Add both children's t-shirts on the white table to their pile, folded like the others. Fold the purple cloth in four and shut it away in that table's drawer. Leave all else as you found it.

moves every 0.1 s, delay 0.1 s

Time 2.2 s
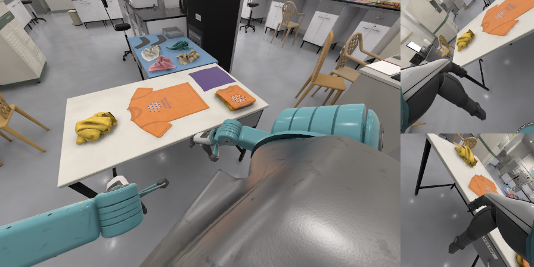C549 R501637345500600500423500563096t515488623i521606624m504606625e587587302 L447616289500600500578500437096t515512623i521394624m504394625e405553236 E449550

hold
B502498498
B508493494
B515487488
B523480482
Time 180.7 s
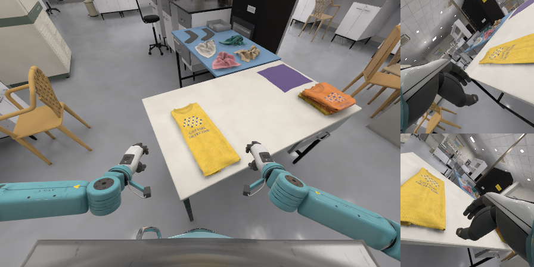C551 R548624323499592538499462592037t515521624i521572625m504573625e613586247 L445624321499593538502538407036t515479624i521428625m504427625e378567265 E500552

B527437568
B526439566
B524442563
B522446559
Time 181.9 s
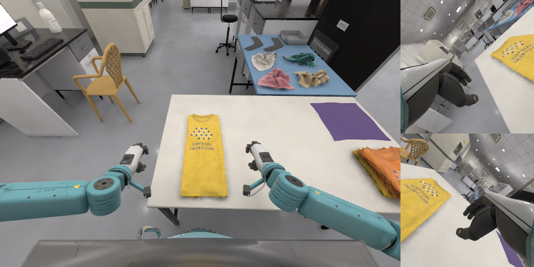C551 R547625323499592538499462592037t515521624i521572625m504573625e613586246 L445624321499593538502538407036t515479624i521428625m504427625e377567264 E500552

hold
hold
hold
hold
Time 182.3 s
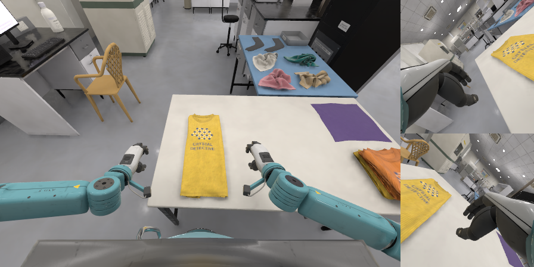C551 R548624323499592538499462592037t515521624i521572625m504573625e613586247 L446625321499593538502538407036t515479624i521428625m504427625e378567264 E500552

hold
R495500502499500500500t500498500i500502500m500502500 L507500502499500499500t500502500i500498500m500499500
R489500504498499501500t500493500i500508500m500508500 L516500505498501499500t500507500i500493500m500493500
R483501507497499502500t500488500i500513500m500512500 L525500510497502499500t500513500i500487500m500487500
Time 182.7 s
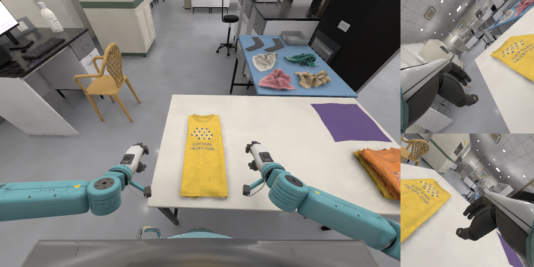C551 R547624323499593538499462593037t515521624i521573625m504573625e613587247 L447625321499593537502537407037t515479624i521427625m504427625e378568265 E500552

R479501510496499502500 L531502512496503498500t500511500m500489500
R477502512495499503500t500493500i500506500 L534503513495503497500i500494500
R476503512495499503500 L535503515495502497500e524509524
R477504513495499503500 L534504516495503497500e525506525
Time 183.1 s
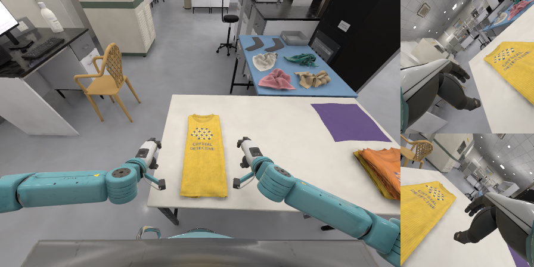C551 R539625327496595532498467595060t515510624i521585625m504584625e606591252 L459625326503595532499532405060t515491624i521415626m504415625e386573273 E500552

R478505515494498503500 L533505517495503497500
R479507517494498504500 L532507518494503496500
R481508519494499504500 L531508520493504496500
R483511520493498504500 L528511522493504496500
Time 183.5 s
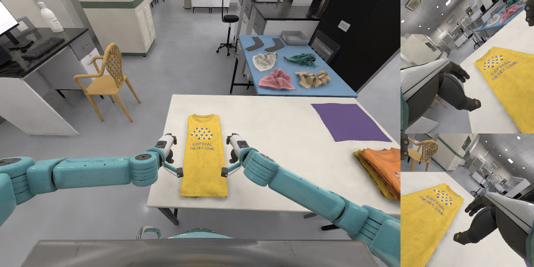C551 R529627333491597524498475597062t515508624i521585625m504585625e598595260 L473627333509597524497525403061t515492624i521415626m504415625e397575282 E500552

R485513523493498504500e486497521 L524513525493504496500
R489516526492498504500 L518516528492504495500
R494519527491498504500 L512519529491504495500e516495514
R498524527491499503500 L507523528491503497500e517495513
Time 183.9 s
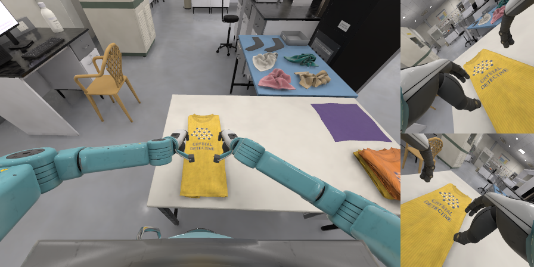C551 R522633342485598513496486599062t515508624i521585625m504585625e591594269 L483633342515598513492514401061t515492624i521415626m504415625e406576288 E500552

R500526525492500501500 L503526525492501500500e520498511
R501523519493500500500 L501523519494500501500
R502517513495500500500 L500517513496500500500
R501509506 L500509507498500500500
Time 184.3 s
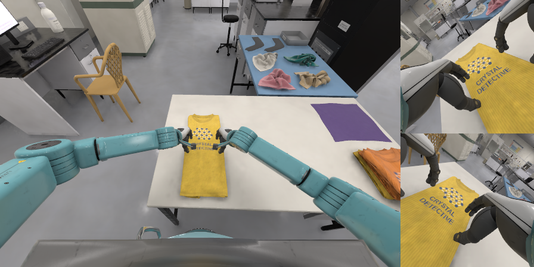C551 R522643351483599501496498600062t515508624i521585625m504585625e585593276 L486643352517599500490502400061t515492624i521415626m504415625e413575293 E500552

hold
R500500500
hold
hold
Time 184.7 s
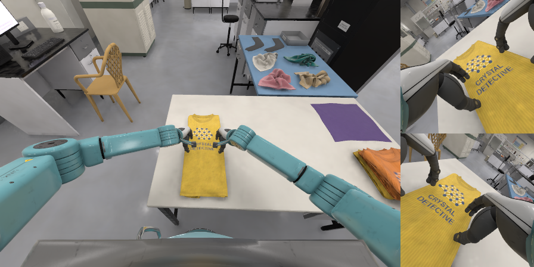C551 R522646353483598499496500600062t515508624i521585625m504585625e583592277 L486646354517599499490500400061t515492624i521415626m504415625e415575294 E500552

R500502500 L499503500
R500505500 L499505500
R500509500 L500508499
R501511500 L500510499
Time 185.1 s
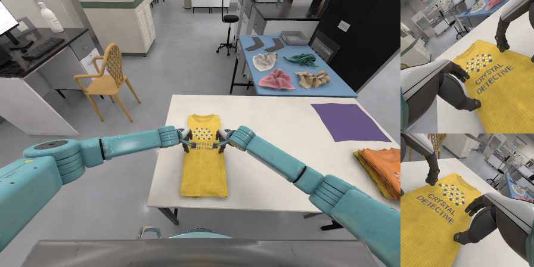C551 R522647353483598499496500600062t515508624i521585625m504585625e583593277 L485647354517599499490500400061t515492624i521415626m504415625e415576293 E500552

R502512499 L500512499
R501511500 L499512500
R501509500 L499509500
R500506500 L499507501
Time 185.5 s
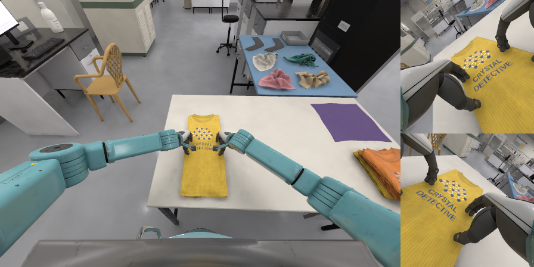C551 R523652353483598499496500600062t515508624i521585625m504585625e582594276 L485652354517599499490500400061t515492624i521415626m504415625e417578292 E500552

R500504500
L500501500499500500500
hold
hold
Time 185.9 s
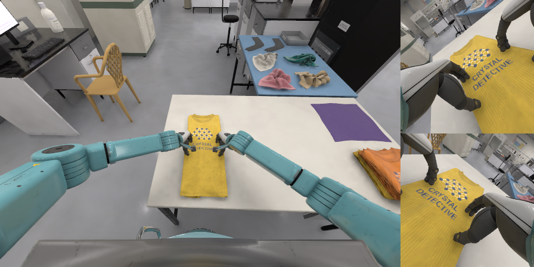C551 R523653353483599499496500600062t515508624i521585625m504585625e582594276 L485653354517598498490500400061t515492624i521415626m504415625e418579292 E500552

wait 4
R499500500
hold
hold
hold
L500501500
R500502500 L500502500
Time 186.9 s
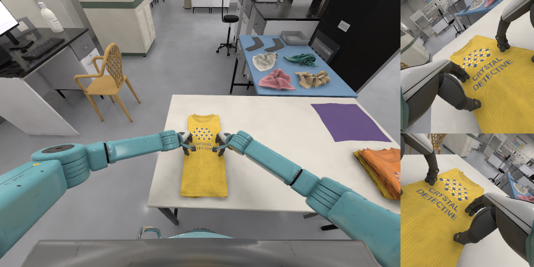C551 R522653353483599499496500600062t515508624i521585625m504585625e581594276 L485653354517598498490499400061t515492624i521415626m504415625e418579292 E500552

R500503500 L501502500
R499504500 L501502500
R499504500
R499505499m501501500 L500501500
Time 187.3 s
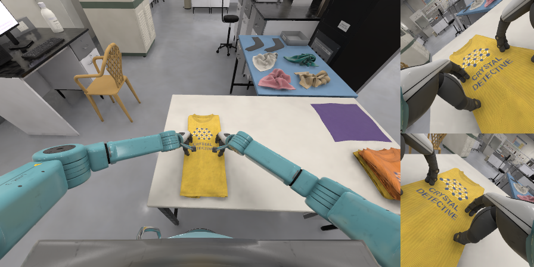C551 R522654353483598500496500600061t515508624i521585625m504584625e581594276 L485654354517599498490499400061t515492624i521415626m504415625e418579292 E500552

L500502500
R500504499
Rm500502501 L501502500
hold
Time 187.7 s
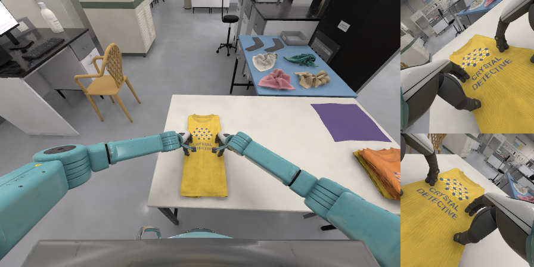C551 R522654353483599500496499600062t515508624i521585625m504584624e581594276 L485654354517599498490500400062t515492624i521415626m504415625e418579292 E500552

hold
Rm500502502
hold
Rt500502500i500499500m500501501 Lt500497500i500501500m500501500
Rt500506500i500495500m500495500 Lt500493500i500505500m500505500
L500502500
Rt500505500i500495500 L500503500t500495500i500505500m500505500
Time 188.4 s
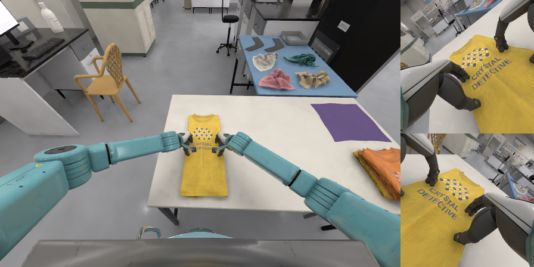C551 R522654354483598500496499600059t515510624i521584625m504584625e581595276 L485654354517599498490500400058t515489624i521416626m504416625e419579292 E500552

Rt500504500i500495500m500495500 Lt500496500i500505500m500505500
Rt500504500i500495500 Lt500496500i500505500
R501505499t500504500i500495500m500496501 Li500505500m500504500
Rt500504500i500495500m500496501 L499503499t500496500i500505500m500504501
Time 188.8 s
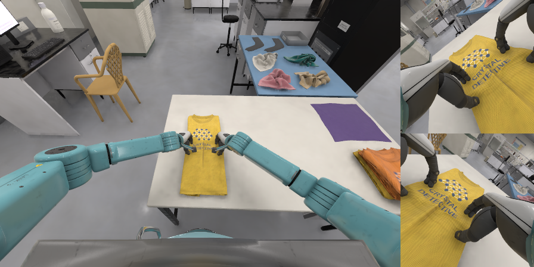C551 R522654354483598500496499600049t515514624i521578625m504579625e580595276 L486654354517598498490500400047t515484624i521423626m504421625e419579292 E500552

Rt500504500i500495500m500496501 Lt500496500i500506500m500504501
Rt500504500i500495500m500496501 Lt500496500i500506500m500504501
Rt500504500i500495500m500496500 L499504500t500496500i500506500m500505500
Rt500504500i500495500m500496500 Lt500496500i500506500m500505500
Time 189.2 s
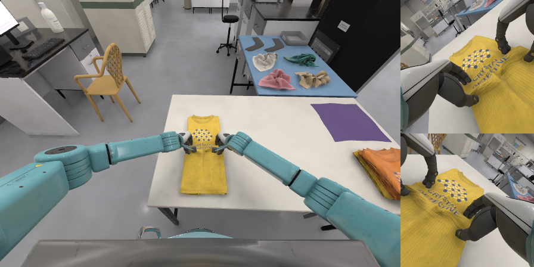C551 R522654354483598500496499600040t515518624i521572625m505575625e580594276 L486654354517598498490500400038t515480624i521429626m504425625e419580292 E500552

Rt500504500i500495500m500496500 Lt500496500i500506500m500505500
Rt500505500i500495500m500496501 L499503499t500496500i500506500m500504501
Rt500505500i500494500 Lt500495500i500506500m500504501
Rt500505500i500494500m499497501 Lt500495500i500507500m500504501
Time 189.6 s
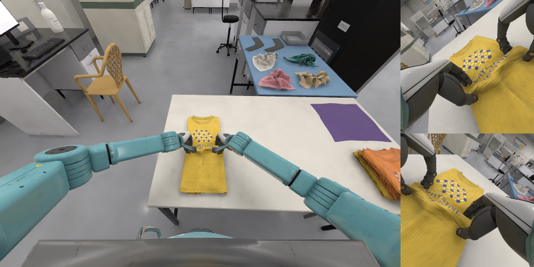C551 R522654354483598500496499600031t516522625i521566626m505570624e580594276 L486654354517598498490500400029t515477625i521436626m505431625e419580292 E500552

Rt499505500i500494500m499496501 Lt500495500i500507500m500505500
Rt499506500i500494500 Lt499494500i500507499m499505500
Rt499506500i500493500m500496501 Lt499494500i500508499m499505500
Rt500506499i500493499m500496500 Lt499493499i500508499m500505500
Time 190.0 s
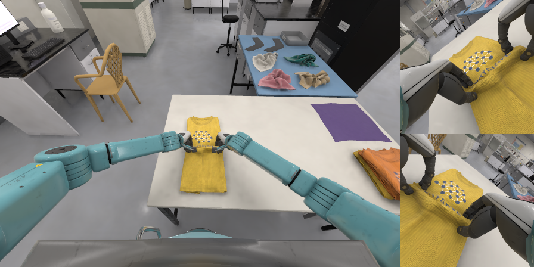C551 R522654354483598500495499600022t515526625i521560626m504566625e580594276 L486654354517598498490500400019t516473625i521442626m504436625e419579292 E500552

R501505498t500507499i500492499m500496500 Lt500492499m500505500
Rt500507499i500493499m500496500 Lt500496499i500502499m500505500
Ri500494499m500497501 Lm500505500
Rt500501500i500493498m500497501 Lm500505500
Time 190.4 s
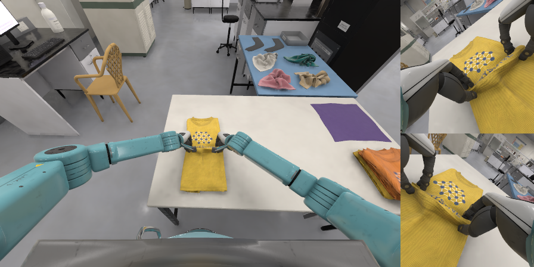C551 R522654354483598500496499600012t516530625i521554626m504561624e580594276 L486654354518598498490500400012t516471625i521446626m504442625e419579292 E500552

Rm500496501 Lm500505500
Rm500496500 L499503499m500505500
Rm500496501 Lm500506500
Rm500496500 Lt500487497i499507497m500503498
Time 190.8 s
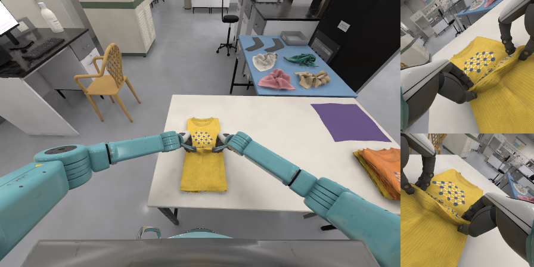C551 R522654354483598500496499600009t516529625i522550625m504557625e580594276 L486654354517598498490500400010t516471625i521445626m504446626e419579292 E500552

Rm500498500 Lt502474492i498516494m501507496
Rt500514497i499494498m500498499 Lt503463484i498523489m501510493
Rt502527491i498485494m500495497 Lt504463483i498523488
Rt503538483i497478488m501490495 Li499524488m501512494
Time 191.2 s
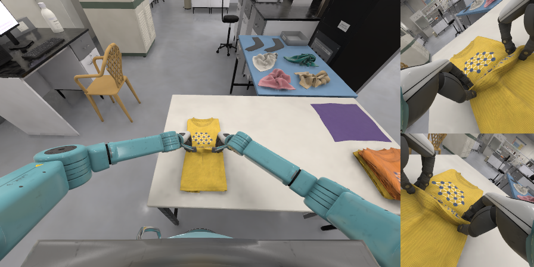C551 R522654354483598500496499600008t516529625i522550625m504555625e580594276 L486654354517598498490500400005t515468625i520447626m504448625e419579292 E500552

Rt504537483i498476487
Lt504464483m500512494
Li497524488
Rt504536483i497475487m499491495 Lm498513494
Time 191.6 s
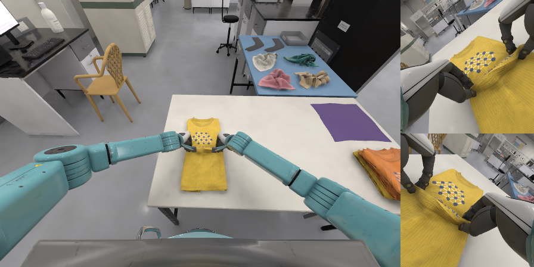C551 R522654353483598500496499600004t515533625i521550625m505553624e580594276 L486654354517598498490500400004t516468625i521448626m507448625e419579292 E500552

Rm499490495 L499504500t504463483
Li497524488
Rt504537483
L499503500i497525488m499513493
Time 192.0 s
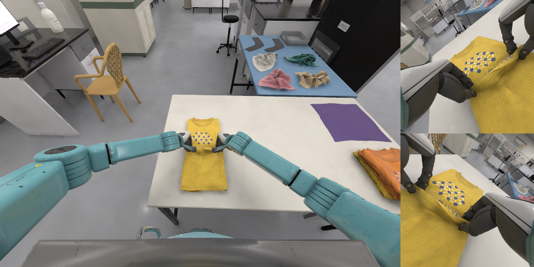C551 R522654354482598500496499600003t515533625i521550625m503552624e580594276 L486654354517598498490500400004t516468625i521448626m506449626e419579292 E500552

hold
Lt504462482i497525487
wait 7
L500504500500500500500
hold
hold
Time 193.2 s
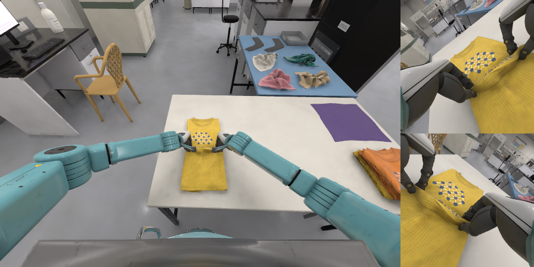C551 R522654354482598500496499600003t515533625i521550626m503553624e580594276 L486654354518598498490500400004t516469625i521450626m508449625e419579292 E500552

L499503499
hold
hold
hold
R502498499 L500497500
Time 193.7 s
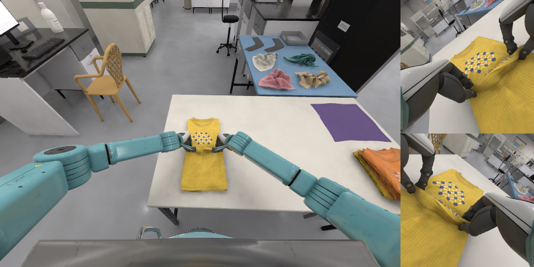C551 R522654353482598500496500600003t515533625i521550626m503553624e580594276 L485654354518598498490500400004t516469625i521450626m509449625e418579292 E500552

R502491499 L500490500
R502481500 L500480500
R501472500 L500472500
R501468500 L500469500
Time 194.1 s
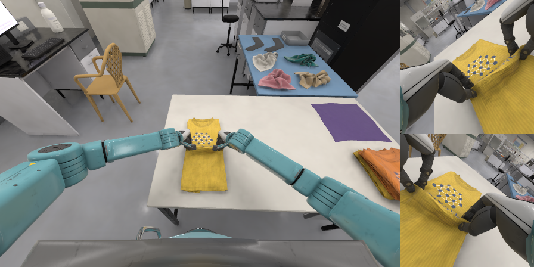C551 R522649353483598499496500600003t515533625i522550626m503552624e582594276 L485648354517598498490500400004t516469625i521450626m509449625e417578292 E500552

R501468500 L500469501
R501469500 L500470501e492484507
R500469500 L500469500
R500469500 L500469500
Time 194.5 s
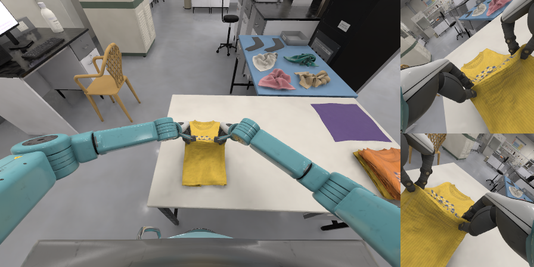C551 R523634353483598499496500600003t515533625i522550626m503552624e586590278 L486633354517598498490500400004t516469625i521450626m509449625e412571295 E500552

R500469500501500500500 L500469500501500500500
R500469500502500500500e506491508 L501468500502500500500
R500469501503500500500 L500469500503500500500
R500469501503500500500 L500469501503500500500
